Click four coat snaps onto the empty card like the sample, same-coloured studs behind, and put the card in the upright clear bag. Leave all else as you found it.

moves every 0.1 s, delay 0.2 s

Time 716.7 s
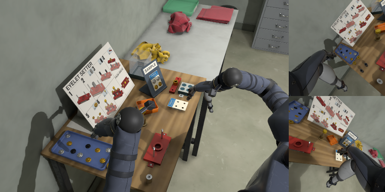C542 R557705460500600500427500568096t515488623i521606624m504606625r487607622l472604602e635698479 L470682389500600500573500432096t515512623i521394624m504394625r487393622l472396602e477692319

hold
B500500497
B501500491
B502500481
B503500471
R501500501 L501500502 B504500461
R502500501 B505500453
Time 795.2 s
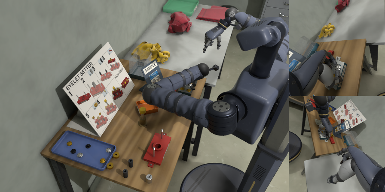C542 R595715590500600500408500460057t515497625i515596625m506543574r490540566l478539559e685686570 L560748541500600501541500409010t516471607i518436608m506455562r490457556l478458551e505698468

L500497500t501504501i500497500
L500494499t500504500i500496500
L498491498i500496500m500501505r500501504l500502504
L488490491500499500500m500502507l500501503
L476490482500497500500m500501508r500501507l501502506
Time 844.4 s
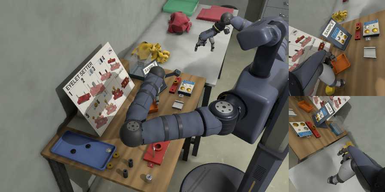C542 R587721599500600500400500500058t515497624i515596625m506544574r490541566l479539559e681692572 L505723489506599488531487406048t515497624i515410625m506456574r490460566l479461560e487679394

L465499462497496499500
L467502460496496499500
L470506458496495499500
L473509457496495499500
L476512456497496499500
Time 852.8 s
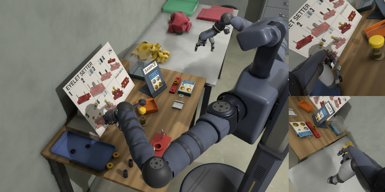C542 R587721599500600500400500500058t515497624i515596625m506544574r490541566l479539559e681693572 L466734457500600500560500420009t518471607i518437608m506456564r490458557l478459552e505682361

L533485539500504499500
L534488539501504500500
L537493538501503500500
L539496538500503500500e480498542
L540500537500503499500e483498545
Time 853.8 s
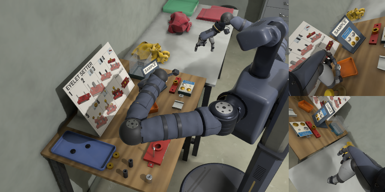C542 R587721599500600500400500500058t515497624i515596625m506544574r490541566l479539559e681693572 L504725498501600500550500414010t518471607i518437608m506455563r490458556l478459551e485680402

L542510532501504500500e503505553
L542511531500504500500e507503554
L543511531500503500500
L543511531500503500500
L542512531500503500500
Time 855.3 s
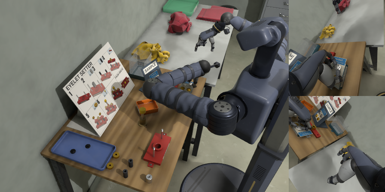C542 R587721599500600500400500500058t515497624i515596625m506544574r490541566l479539559e681693572 L561744541500600500541500409010t518471607i518437608m506455563r490458556l478459551e505692470

hold
hold
L500502499
L499504498
L499506499
L500506500
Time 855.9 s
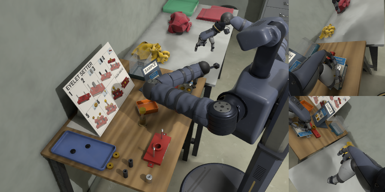C542 R587721599500600500400500500058t515497624i515596625m506544574r490541566l479539559e681693572 L561745541500600501540501409010t517471607i518437609m506455563r490457556l478459551e505693470

L500506500
L500505500
L500504499499500500500
hold
L500504500
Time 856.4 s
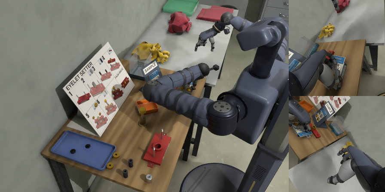C542 R587721599500600500400500500058t515497624i515596625m506544574r490541566l479539559e681693572 L560747541500600501540501409010t517471607i518437608m506455563r490457556l478459551e505694469

hold
Lt501495498i501506497
L500503500t500498499i500502499
L500501499t500501500i500499500
L500498500t500503500i500498500
L500495500t500505501i500497500
L500488500t499505500i499495500
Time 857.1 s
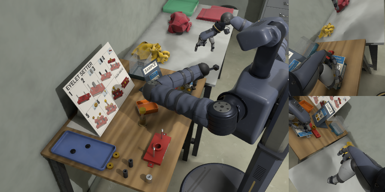C542 R587721599500600500400500500058t515497624i515596625m506544574r490541566l479539559e681693572 L560747541500600500540500409010t517471606i518436608m506455563r490457556l478459551e505694469

L500480499t499510501i498488500m500501505r500502504l500501502
L500475499t497515508i497482510m500500506r500501504l501502505e498484501
R499500498 L498474498t499518515i498480517m500500506r500502507l501501504e496481499
R494502489500502500500 L489476492500499500500t502518516i499482515m500500506r500500504
R487504478500505500500 L478479483500498500500t502511510i500490507m500501505r500500503l500500502
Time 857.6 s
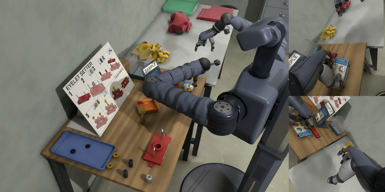C542 R587721599500600500400500500058t515497624i515596625m506544574r490541566l479539559e681693572 L560738541500600500540500409032t515485611i516420614m506456568r490458559l478460554e505690470

R480506465500508500500 L469479476500497500500t501506504r500500502
R475506455500511500500 L465478473500497500500t499502500m500500502r500500502l500500502
R474507452500511501500 L464478472500497500500t499502500r500500502
R474508452500511501500 L464479471499496500500t499501500r500500502l500500502e479487460
R474511453500511500500 L464480471499496500500e482487457
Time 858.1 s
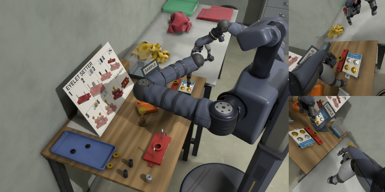C542 R577724582500600500401500513058t515497624i515596625m506544574r490541566l479539559e679695572 L546726530500600501544501410054t516500624i515405625m506457574r490459564l478460557e496683458

R474513454500511500500 L463482471500496500500t499500500r500501501e485489456
R476517456500511501500 L462484470500496500500l501501501
R478520461500510501500 L461485470499497500500
R484522471500506500500 L462486470499497500500
R490521482 L462488470500497500500
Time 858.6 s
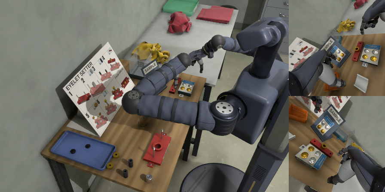C542 R564731557498600501406498533058t515497624i515596625m506544574r490541566l479539559e662709575 L526716513500600501551500414055t515501624i515406625m506456574r490460566l478461559e486677434

R496516491 L462490469500496500500
R499509497500500500500 L461492469499496500500e503497451
R500504500 L461492469499496500500
R500502500 L461492469500497500500
L460492469500497501500
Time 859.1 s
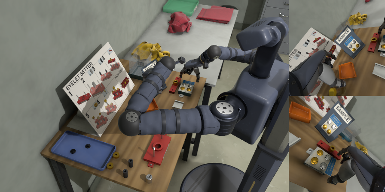C542 R560740550499600501407499536058t515497624i515596625m506544574r490541566l479539559e653718573 L505710497501600500556500417055t515501624i515405625m506456574r490460566l479461560e485677406

L461493469500496501500
L466494472500496500500
L472495477
L479496484499498500500
L486497490
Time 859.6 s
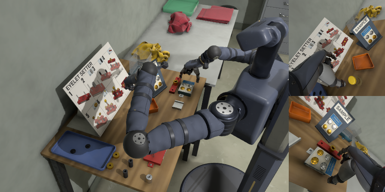C542 R560740550499600501407499536058t515497624i515596625m506544574r490541566l479539559e654718573 L486706480500600501561500421055t515501624i515405625m506456574r490460566l479461560e491678384

L493498495
hold
hold
hold
R501506500t500504501i500496501
R502512499t500508501i500492501m500500498r500500499l500500499
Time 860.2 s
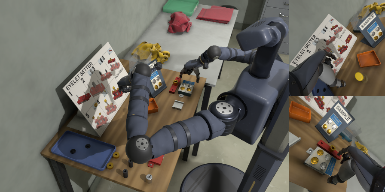C542 R560740550499600501407499536058t515497624i515596625m506544574r490541566l479539559e654718573 L480705476500600500562500422055t515501624i515405625m506456574r490460566l479461560e493678379

R502516500t500503500i500498500m500499500r500499500l500500501
R501516500t500505500i500496500m500500499r500500499l500500499
R500514500t500497499i500503499m500500501r500500501l500500501
R500510500t500498500
R500505500m500500501
